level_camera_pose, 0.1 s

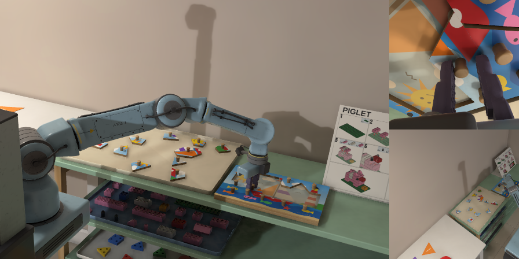R 254 824 1494, -1 100 1, -69 0 -72, 22. Base. Camera 859, 3 39 92, 100 -7 0
R564706624499600501431500428022 B500500500

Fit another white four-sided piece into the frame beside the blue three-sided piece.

R564706624499600501431500428028
